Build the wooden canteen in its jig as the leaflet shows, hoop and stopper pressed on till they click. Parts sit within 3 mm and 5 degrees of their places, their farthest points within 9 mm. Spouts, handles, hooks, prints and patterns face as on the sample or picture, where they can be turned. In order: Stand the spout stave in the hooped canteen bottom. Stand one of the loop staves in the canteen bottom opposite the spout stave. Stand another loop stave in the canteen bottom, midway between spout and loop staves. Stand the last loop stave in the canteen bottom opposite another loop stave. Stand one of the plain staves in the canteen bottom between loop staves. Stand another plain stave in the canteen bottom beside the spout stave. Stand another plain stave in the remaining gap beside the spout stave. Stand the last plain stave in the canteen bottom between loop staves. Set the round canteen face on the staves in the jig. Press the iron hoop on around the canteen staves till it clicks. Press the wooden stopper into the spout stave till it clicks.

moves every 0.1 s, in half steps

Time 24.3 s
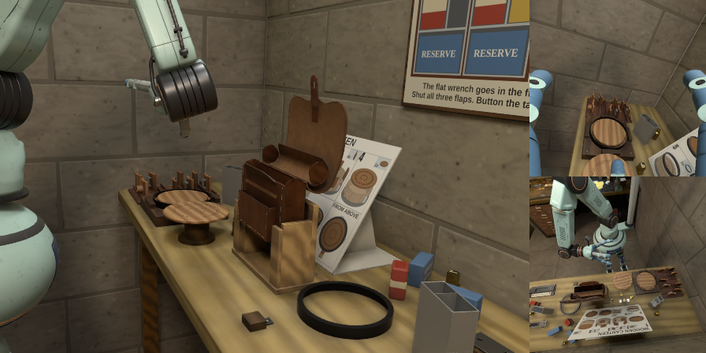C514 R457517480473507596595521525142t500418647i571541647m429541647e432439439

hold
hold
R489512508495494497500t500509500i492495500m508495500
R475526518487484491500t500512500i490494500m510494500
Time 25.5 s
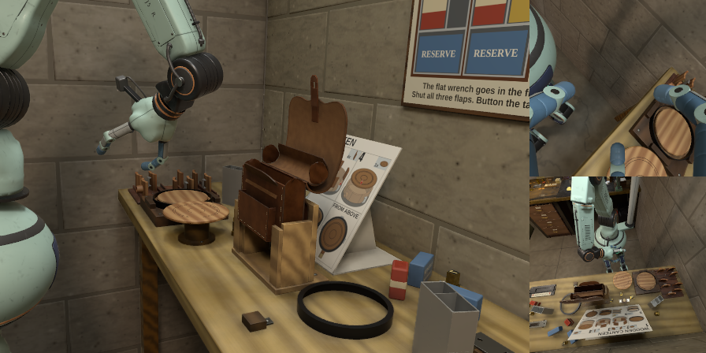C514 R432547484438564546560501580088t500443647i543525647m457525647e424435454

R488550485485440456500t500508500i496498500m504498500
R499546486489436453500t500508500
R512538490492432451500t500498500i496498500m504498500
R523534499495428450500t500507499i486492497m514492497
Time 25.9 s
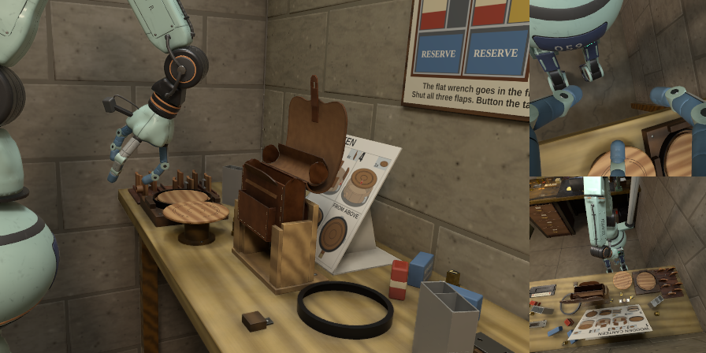C514 R433557480452587512513494599079t500449647i539523647m461523647e416432459

R535526512499428450500t500503499i497498499m503498499
R539516525504426450500t500512499i491495498m509495498
R540506539507424452500t500501500i507504501m493504501
R542498554511426454500t500499501
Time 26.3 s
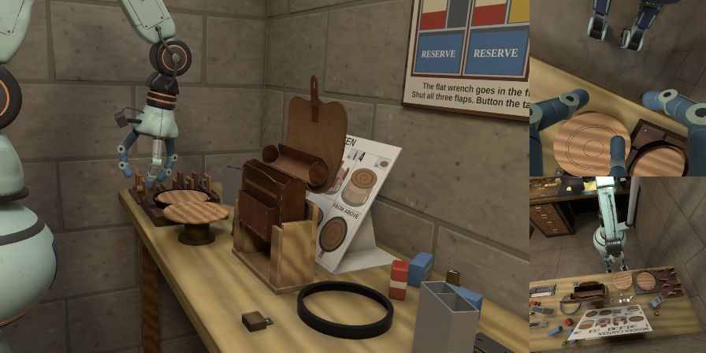C514 R443560487486599497454497589067t500457646i535520646m465520646e408430462

R537490571515424454500
R529482583517426455500
R517474593520426458500
R504468599521428461500
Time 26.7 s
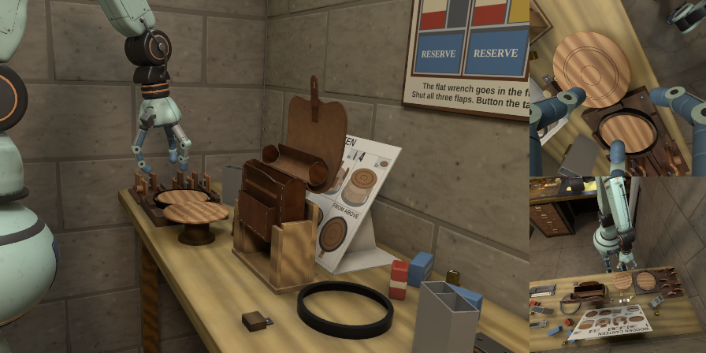C514 R449556506518598511414510550076t500454647i540523646m460523646e401428460

R490462601521432464500
R480462593520438470500
R479470570516454479500
R483480545512470486500
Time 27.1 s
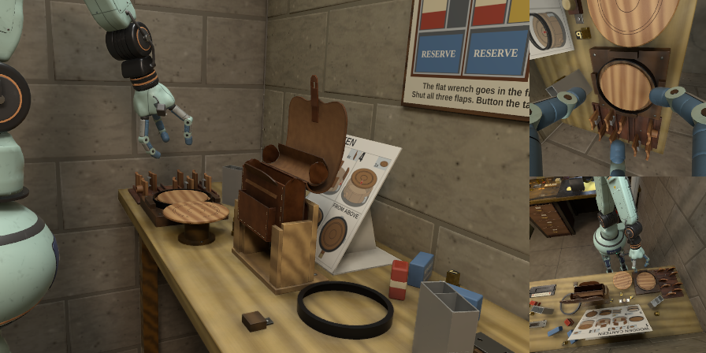C514 R446548525528590533404525514076t500454647i540523646m460523646e396427457

R491490522508486493500
R496498507
hold
hold
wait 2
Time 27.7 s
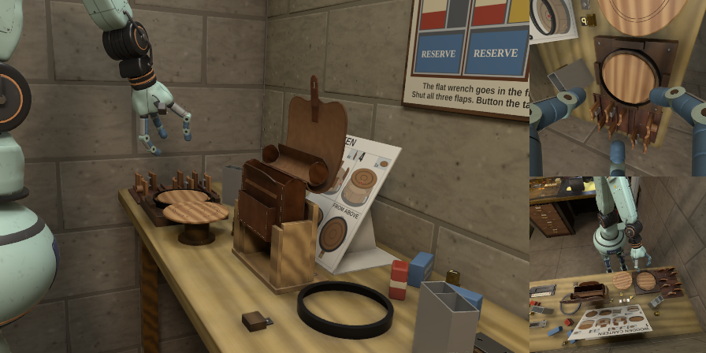C514 R445547527529589536404527511076t500454647i540523646m460523646e395426456

R501500498
R501502498
hold
hold
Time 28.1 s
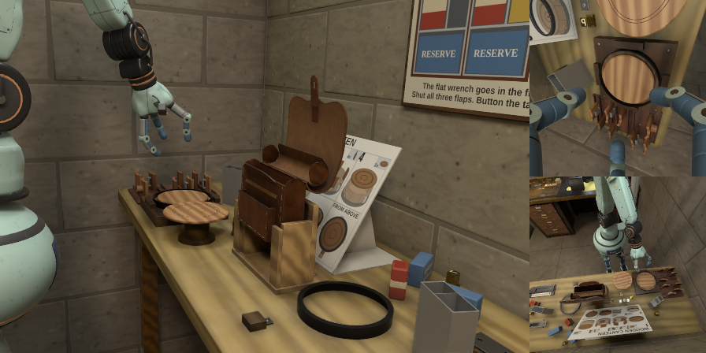C514 R445547527529589536404527511076t500454647i540523646m460523646e395426457

hold
R493508514495496502500t500512499i490494500m510494500
R481518531489490503500
R467534555482484504500t500512500i490494500m510494500
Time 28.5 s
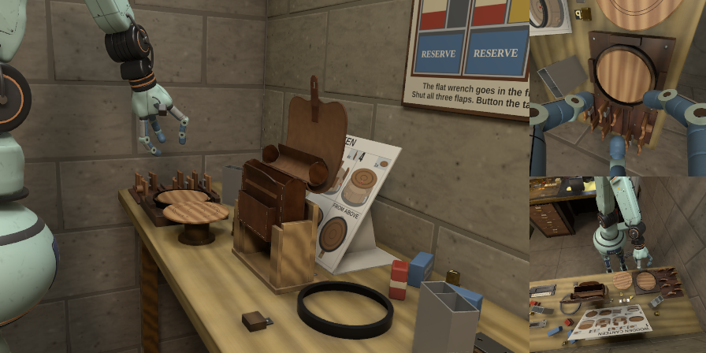C514 R442550531526591532403525505057t500464646i532518647m468518647e397427460

R455546573478478507500t500511500i490494500m510494500
R451552585475476509500t500511500i490494500m510494500
R447554587474474511500t500510500i490494500m510494500
R446556589476472512500t500505499i493496498m507496498
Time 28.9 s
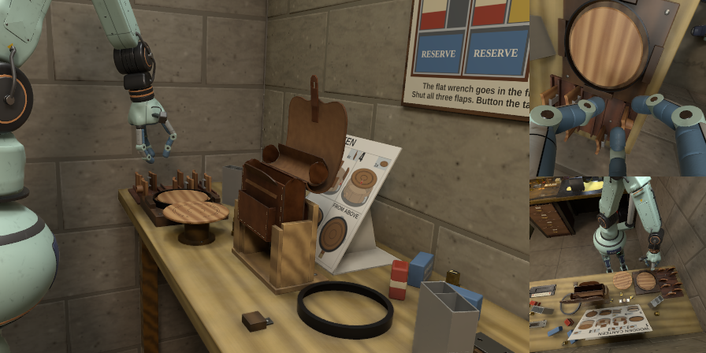C514 R430562549515597517403518482031t500477646i521512647m479512647e404434480

R447556587476472515500t500503500i497498500m503498500
R449552584478474516500t500506498i493496497m507496497
R452548579481476515500t500512495i485491493m515491493
R464538560487482511500t500501499i498499499m502499499
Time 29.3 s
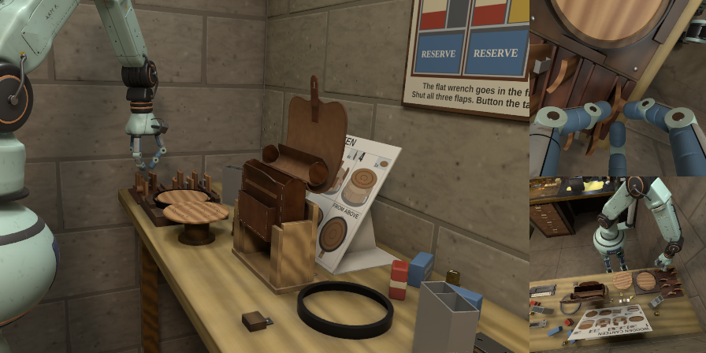C514 R419573567502600502407503462009t500486643i510506642m489506642e406448502

R475526539492486507500t500503499i495497498m505497498
R488512519t500493504i508505505m492505505
hold
hold
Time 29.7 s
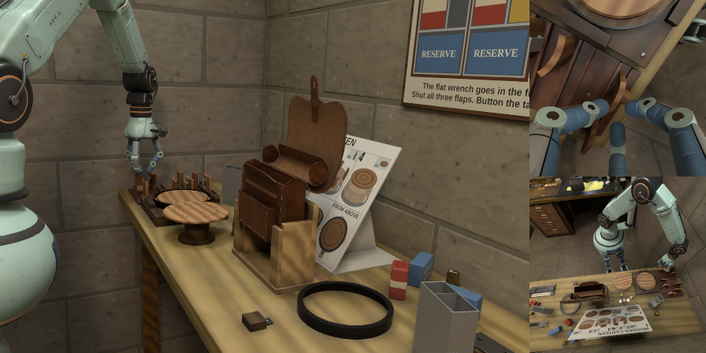C514 R416575570500600500409500458022t500480646i516509646m484509646e405453508

hold
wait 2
R502498501
hold
hold
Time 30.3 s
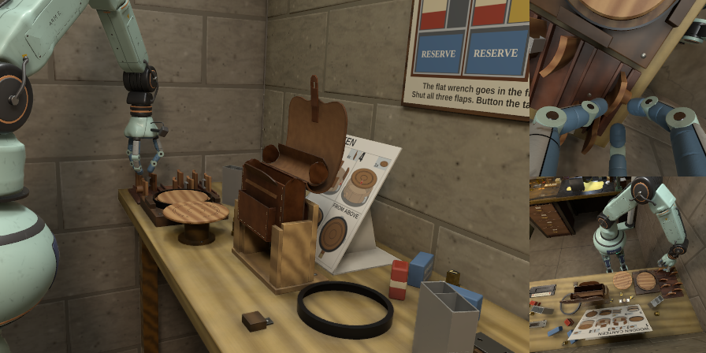C514 R417575570500600500409500458025t500479647i518510647m482510647e405453508

hold
R500510500499498502500
R498520499t500505500i497498500m503498500
R498530499500498500500t500504498i495497498m505497498
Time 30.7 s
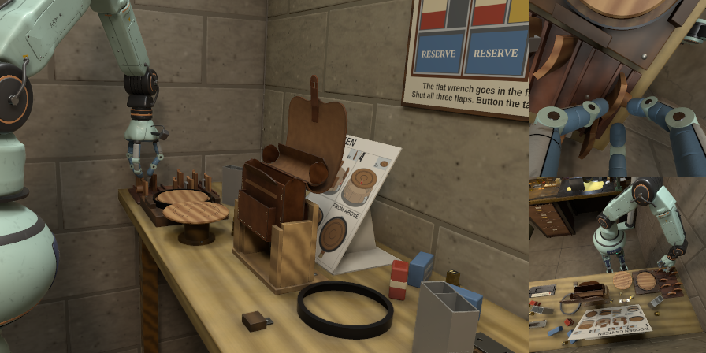C514 R416578570499600500410499457022t500481647i516509647m483509647e406454509

R498534499t500504500i497498500m503498500
R498528499t500503499i496498498m504498498
R500516500t500503501i497499501m503499501
R501508498t500504500i497498500m503498500
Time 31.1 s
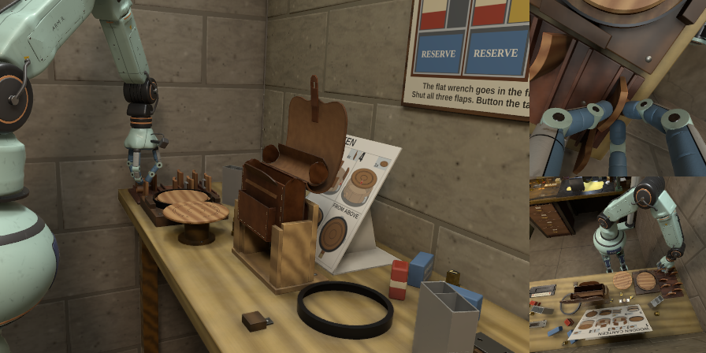C514 R416583570500600500410500457013t500485646i512507646m488507646e406457512

R501504498t500504501i497498501m503498501
R500502500t500499500i496497500m504497500
Rt500502498i497498498m503498498
Rt500504497i496497497m504497497
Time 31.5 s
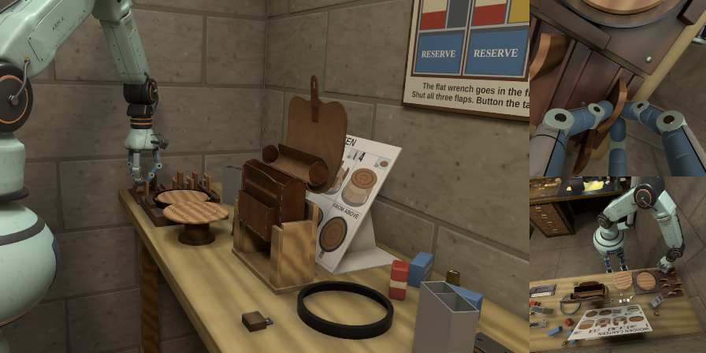C514 R416583570500600500410500457009t500486646i510506646m490506646e406458512

R500502500t500506498
hold
hold
R500492500i498497499
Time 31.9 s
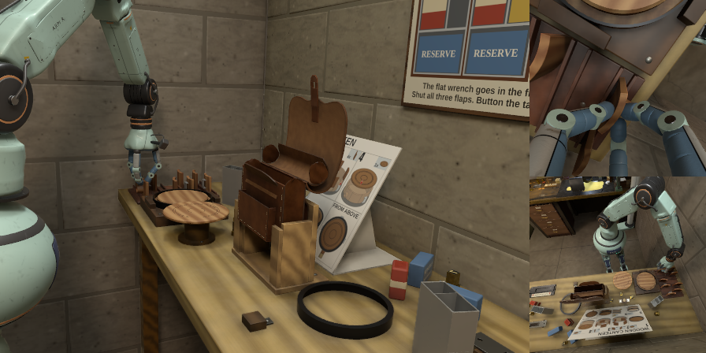C514 R416583570500600500410500457008t500487646i509506646m490507646e406458512

R500478500
R502454496
R506434489
R519436465
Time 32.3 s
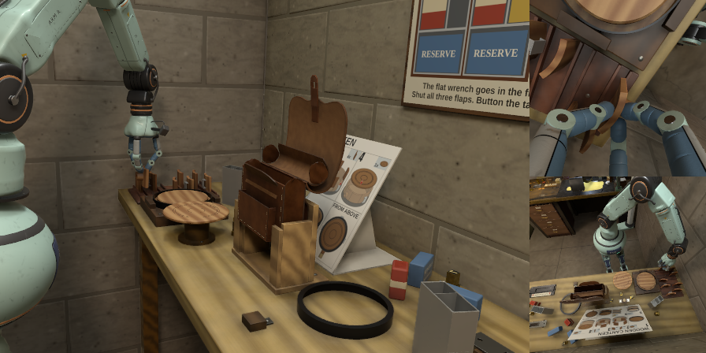C514 R417572568500600500410500457008t500487647i509506646m490507646e405452507

R531454437i498496498m502496498
R542474416
R549492404500502500500
R547506407
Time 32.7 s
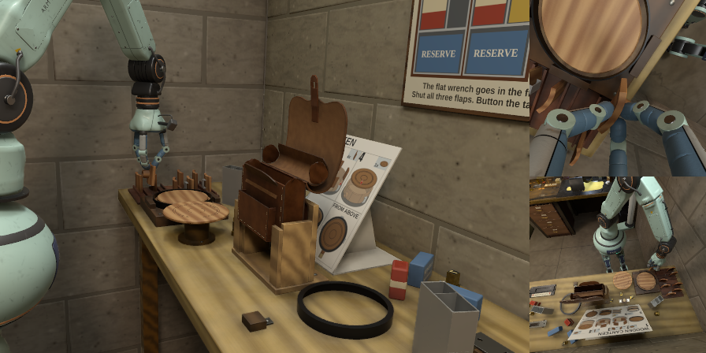C514 R427568549500600501409500458008t500487647i509506646m490506646e408443494

R540512419498502499500
R527514444
R517512468
R508508484
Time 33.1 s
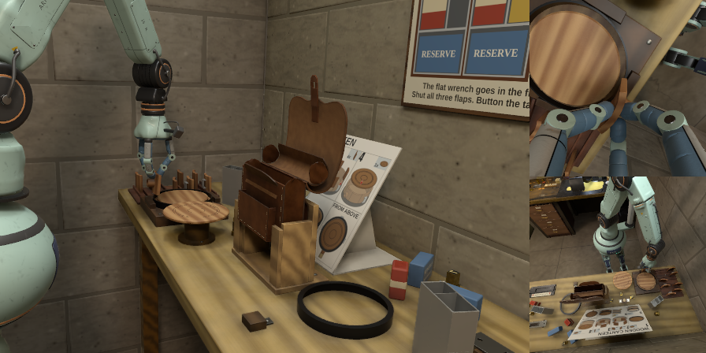C514 R433571538500600500409500458008t500487647i509506646m490506646e411441489

hold
hold
hold
Ri499497499m502496499
R500502500500502500500
